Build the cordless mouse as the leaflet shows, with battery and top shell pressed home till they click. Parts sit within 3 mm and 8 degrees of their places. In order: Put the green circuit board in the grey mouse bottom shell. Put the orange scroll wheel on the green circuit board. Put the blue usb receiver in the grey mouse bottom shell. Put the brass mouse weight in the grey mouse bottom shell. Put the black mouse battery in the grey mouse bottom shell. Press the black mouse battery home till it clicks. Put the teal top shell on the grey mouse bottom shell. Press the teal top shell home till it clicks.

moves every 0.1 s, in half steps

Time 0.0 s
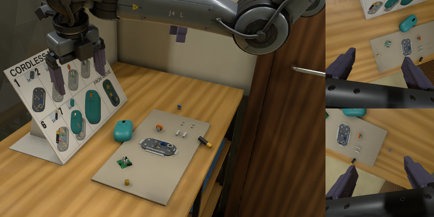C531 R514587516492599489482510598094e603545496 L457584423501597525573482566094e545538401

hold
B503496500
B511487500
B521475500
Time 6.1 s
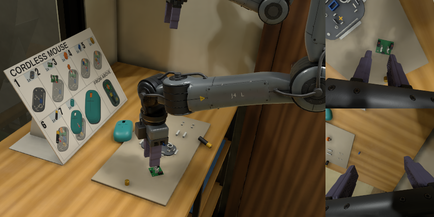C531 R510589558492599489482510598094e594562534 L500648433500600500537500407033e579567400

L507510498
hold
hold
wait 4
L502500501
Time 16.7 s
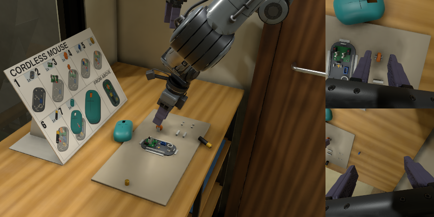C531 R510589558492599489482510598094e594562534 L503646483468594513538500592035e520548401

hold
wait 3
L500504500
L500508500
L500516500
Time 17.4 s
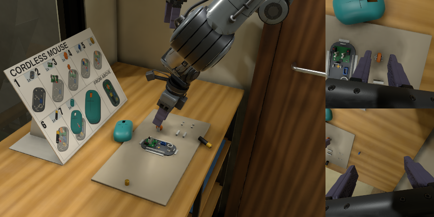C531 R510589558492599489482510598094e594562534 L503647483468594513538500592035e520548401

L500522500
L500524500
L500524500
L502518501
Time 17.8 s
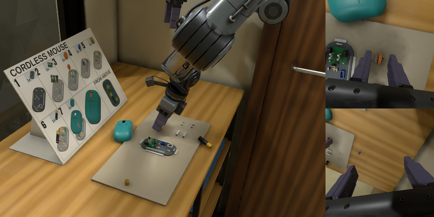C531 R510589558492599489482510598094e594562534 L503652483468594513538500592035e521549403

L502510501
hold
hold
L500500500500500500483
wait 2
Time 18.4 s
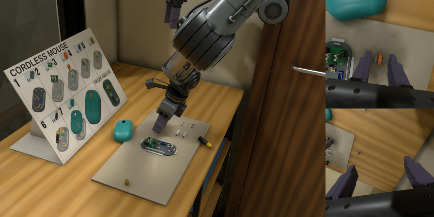C531 R510589558492599489482510598094e594562534 L503653483468594513538500592035e521549404

hold
hold
hold
hold
hold
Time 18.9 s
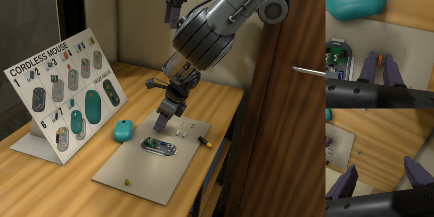C531 R510589558492599489482510598094e594562534 L503653483468594513538500592020e521549404

L500492500500500500497
L500482500
L500466497
L498458493
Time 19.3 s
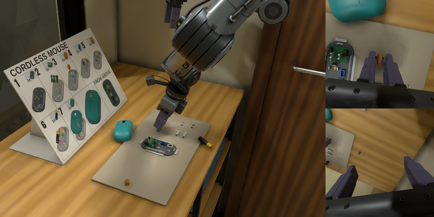C531 R510589558492599489482510598094e594562534 L503649483468594513538500592020e520548402

L491464475
L485476455
L479492433
L476504425501500498500
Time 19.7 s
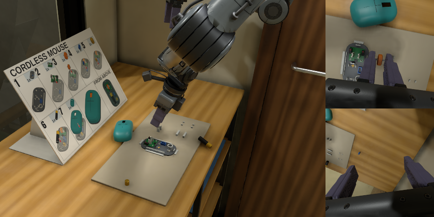C531 R510589558492599489482510598094e594562534 L500644474468594513538500592020e518544392

L480512435
L485514455
L493514479
L498510493
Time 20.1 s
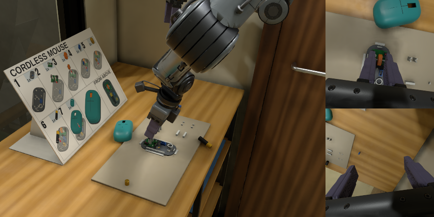C531 R510589558492599489482510598094e594562534 L497646463468594514538499592020e518541384

hold
L500502500
hold
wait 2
L500502500
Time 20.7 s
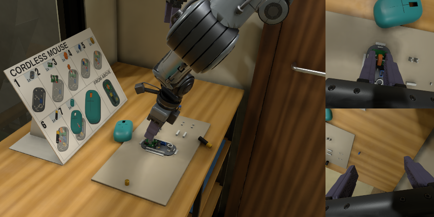C531 R510589558492599489482510598094e594562534 L497647463468594514538499592020e518541385

L500504500501500498500
L500508500
L498514499
L500516500
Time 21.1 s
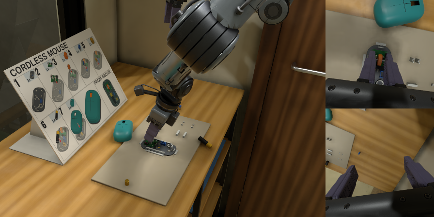C531 R510589558492599489482510598094e594562534 L497649463469594514538499592020e518542385

L502514501
L503510500
L503506500
hold
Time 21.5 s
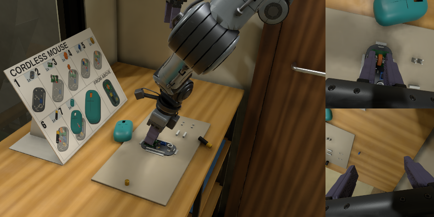C531 R510589558492599489482510598094e594562534 L497651463469594514538499592020e518543386

hold
L500502500500500500507
hold
hold
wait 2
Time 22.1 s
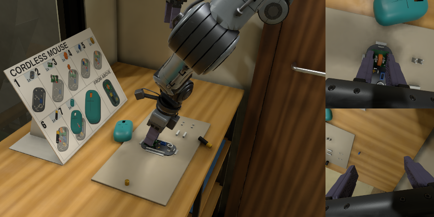C531 R510589558492599489482510598094e594562534 L497652463469594514538499592027e518543386

hold
L498494499
L498486499
L501478506501500498500
L506470515
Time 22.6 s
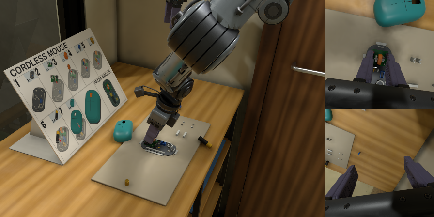C531 R510589558492599489482510598094e594562534 L497649463470594515538498592027e518542385

L514472537505502497496
L524486560511504493500
L534496583512506491500
L540500598511506493500
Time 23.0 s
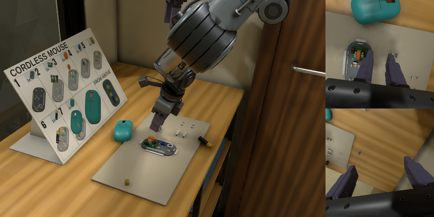C531 R510589558492599489482510598094e594562534 L502645476474594521541490591026e518544390

L541500603508504496500
L543500603504504498500
L543500603499504502500
L541500603495502506500
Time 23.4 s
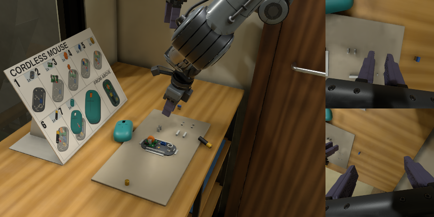C531 R510589558492599489482510598094e594562534 L512645499476594525543487589023e521549408

L539502599491500508500
L538508594488500509500
L532514576490500510500
L520516552491500508500
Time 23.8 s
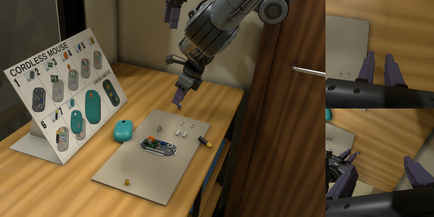C531 R510589559492599489482509598094e594562535 L520647520470594518544497590023e529551432

L510516526
L504510511499500502500
L502506501
hold
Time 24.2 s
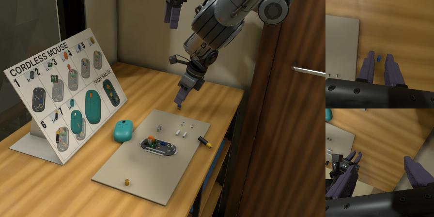C531 R510589558492599489482510598094e594562534 L521649523468593516544500590023e533551439

hold
hold
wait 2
L500502500500502500500
L500506500500504500500
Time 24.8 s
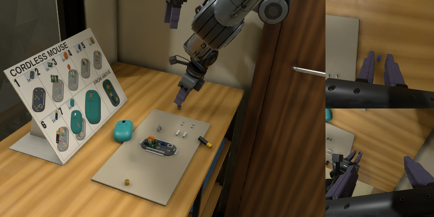C531 R510589558492599489482510598094e594562534 L521650523468594516545500589023e533551439

L499510502500506500500
L499514502500506500500
L500516500
L500516500
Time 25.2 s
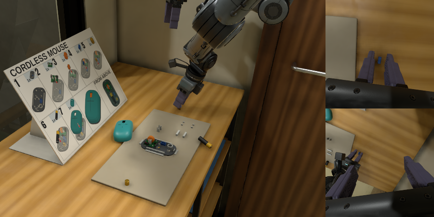C531 R510589558492599489482510598094e594562534 L521653523469594517548500588023e533551440

L502512501
L502508501
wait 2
L500500500500500500483
hold
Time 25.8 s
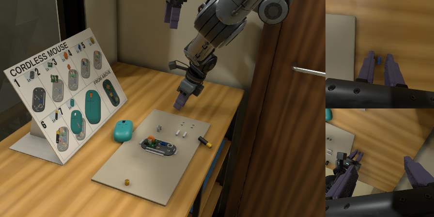C531 R510589558492599489482510598094e594562534 L521655523469594517548500588023e534551442

hold
hold
hold
hold
hold
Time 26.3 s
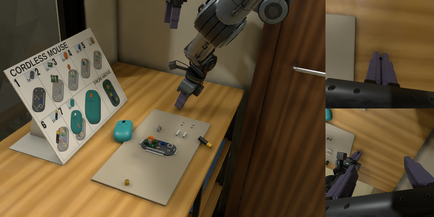C531 R510589558492599489482510598094e594562534 L521655523469594517548500588005e534551442

L500500500500500500497
hold
hold
L500490500500500500506
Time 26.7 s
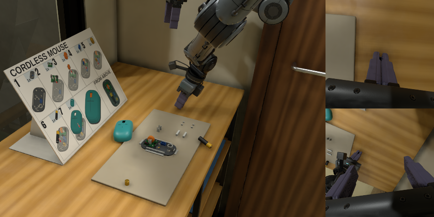C531 R510589558492599489482510598094e594562534 L521655523469594517548500588005e534551442

L500480497
L495466483502500497500
L490454467505500494500
L483456438508498493500
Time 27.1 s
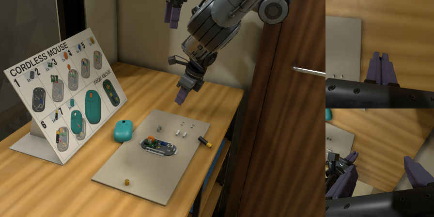C531 R510589558492599489482510598094e594562534 L520647520471594519548497588005e529551433

L479468417509498492500
L475484399507498491500
L473494392506496492500
L473500392
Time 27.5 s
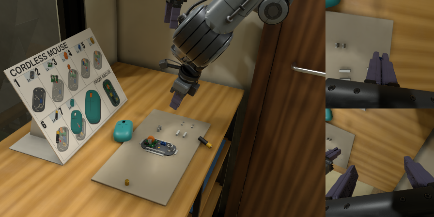C531 R510589558492599489482510598094e594562534 L515642499476594524545489589005e521549408

L476502392500494500500
L475502393495492503500
L473506395492494507500
L476514407490494510500
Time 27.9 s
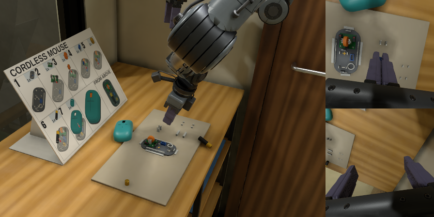C531 R510589558492599489482510598094e594562534 L509643475473594520541493591005e518543389

L481522424490494510500
L489524453492496507500
L495520478
L498512493
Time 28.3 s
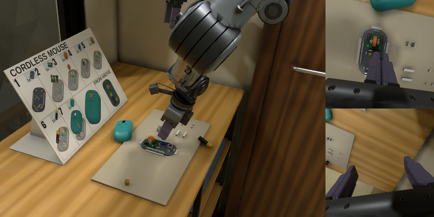C531 R510589558492599489482510598094e594562534 L506648463467593514539500592005e518542384

hold
L500502500
hold
hold
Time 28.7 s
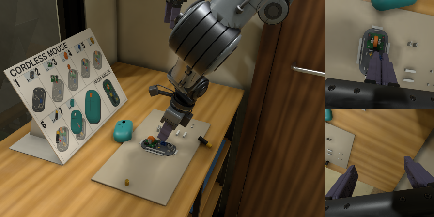C531 R510589558492599489482510598094e594562534 L506648463467594514539500592005e519542384

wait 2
L500500500500498500500
L500502500
L500508500
L500510500
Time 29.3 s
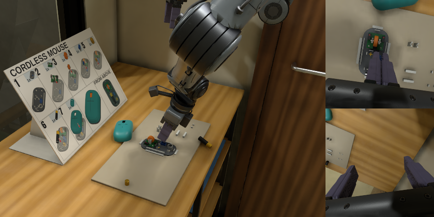C531 R510589558492599489482510598094e594562534 L506649463467594514538500592005e519542385

L500510500
L500510500
L500508500
L500506500
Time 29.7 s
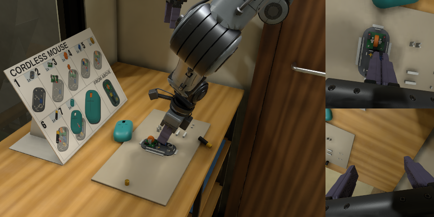C531 R510589558492599489482510598094e594562534 L506651463467593514538500592005e519543386

hold
hold
L500500500500500500510
L500500500500500500508
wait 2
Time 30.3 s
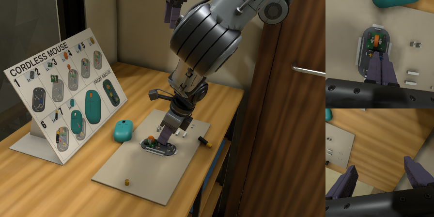C531 R510589558492599489482510598094e594562534 L506652463467593514538500592012e519543386

hold
hold
L502498501
L502492501
L498482499
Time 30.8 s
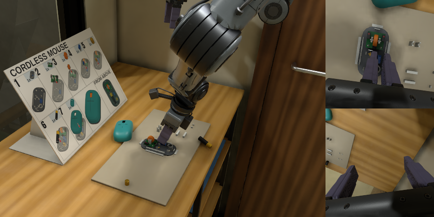C531 R510589558492599489482510598094e594562534 L506650463467594514538500592013e519543385

L495472493
L491468485500498500514
L480480464498492499500
L467492441498488499500
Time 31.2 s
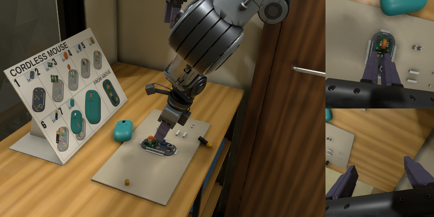C531 R510589558492599489482510598094e594562534 L503645457467594512534500594020e518540380

L457498422500486497500
L449500409500482497500
L446500404498482499500
L446500404500482500500
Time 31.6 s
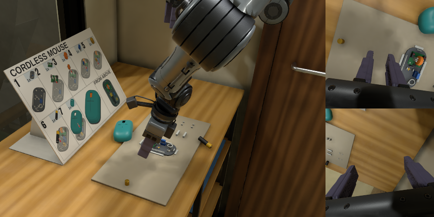C531 R510589558492599489482510598094e594562534 L492645437467594507522500598027e519533369

L446504407501482498500
L451508413500482497500
L462514435498486499500
L477518459500492500500
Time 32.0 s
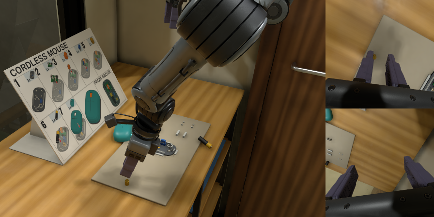C531 R510589558492599489482510598094e594562534 L482647420468595503510500599027e520529362

L491516480
L496508492
L498504499
hold
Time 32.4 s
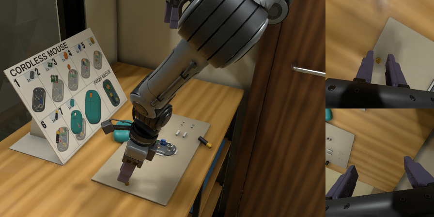C531 R510589558492599489482510598094e594562534 L481649418468595503509500600027e521529362

hold
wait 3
L500504500
L500508500499498502500
L500512500
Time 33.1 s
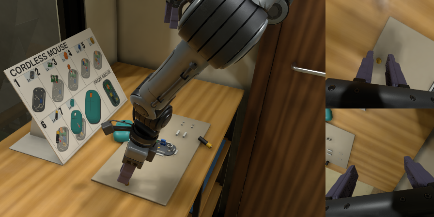C531 R510589558492599489482510598094e594562534 L481650418467594503509500600027e521530363

L499514502500500500500
L498512499
L500508500
L500506500
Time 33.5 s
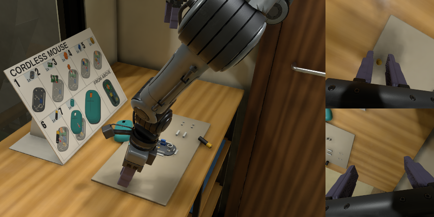C531 R510589558492599489482510598094e594562534 L481652418467594503509500600027e521531364

hold
hold
L500500500500500500482
hold
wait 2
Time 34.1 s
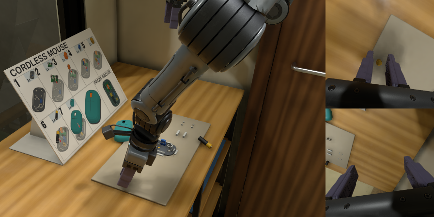C531 R510589558492599489482510598094e594562534 L481653418467594503509500600027e521531364

hold
hold
hold
hold
L502492501500500500497
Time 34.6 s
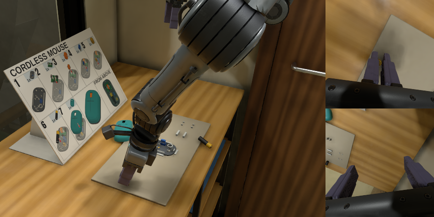C531 R510589558492599489482510598094e594562534 L481653418467594503509500600011e521531364

L502480504
L507466513500502500500
L517458526500506500500
L534464550500512500500
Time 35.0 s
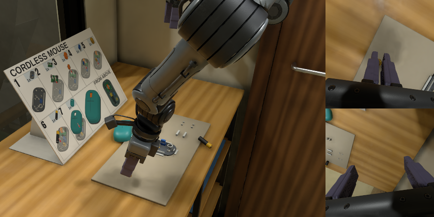C531 R510589558492599489482510598094e594562534 L483646421467594504511500599011e521528362

L550476572500514500500
L560490586498516499500
L563498591498518499500
L563502591500520500500
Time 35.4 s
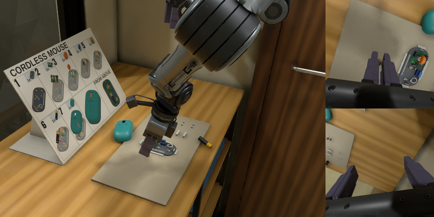C531 R510589558492599489482510598094e594562534 L495643439468595507523501597011e520533368

L562504590500518500500
L557512583500516500500
L548520571502514501500
L532524546502510501500
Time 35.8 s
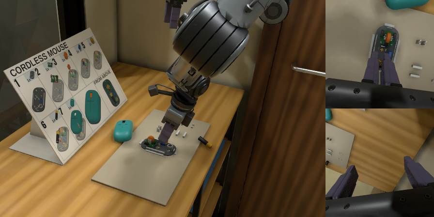C531 R510589559492599489482509598094e594562535 L508645458469594511536501593011e520541379

L517522524501506498500
R498500499 L505514509
L502506504
hold
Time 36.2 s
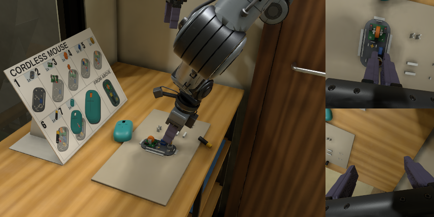C531 R510589558492599489482510598094e594562534 L510649461470594513538500592011e521543383

hold
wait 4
L498502499
L498506499
L500510500
